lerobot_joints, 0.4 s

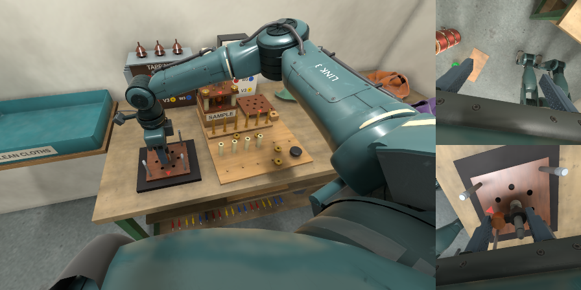R joints 95 20 -110 86 97 -72 -10, 494 -74 85, 0 0 -100, 96 -29 0, 55. L joints 0 115 17 117 120 -93 32, 332 365 312, 0 0 -100, 0 -100 0, 110. Torso joints 387. Base. Head -30 48. Camera 98 -40 513, 58 -34 -74, -50 -87 0
{"right_j1.pos": 95.5, "right_j2.pos": 20.4, "right_j3.pos": -110.4, "right_j4.pos": 85.6, "right_j5.pos": 96.7, "right_j6.pos": -72.1, "right_j7.pos": -9.7, "right_grip.pos": 50, "left_j1.pos": 0.3, "left_j2.pos": 114.5, "left_j3.pos": 17.0, "left_j4.pos": 117.5, "left_j5.pos": 119.6, "left_j6.pos": -92.7, "left_j7.pos": 32.0, "left_grip.pos": 100, "t1.pos": 386.8, "forward.pos": 0.0, "left.pos": 0.0, "turn_left.pos": 0.0, "pan.pos": -29.9, "tilt.pos": 47.7}

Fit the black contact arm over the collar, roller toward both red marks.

{"right_j1.pos": 93.0, "right_j2.pos": 19.9, "right_j3.pos": -111.2, "right_j4.pos": 84.4, "right_j5.pos": 94.9, "right_j6.pos": -70.1, "right_j7.pos": -9.8, "right_grip.pos": 41, "left_j1.pos": 0.1, "left_j2.pos": 114.7, "left_j3.pos": 17.1, "left_j4.pos": 117.3, "left_j5.pos": 119.6, "left_j6.pos": -92.7, "left_j7.pos": 31.9, "left_grip.pos": 100, "t1.pos": 386.8, "forward.pos": -0.1, "left.pos": -0.1, "turn_left.pos": 0.0, "pan.pos": -29.9, "tilt.pos": 47.6}
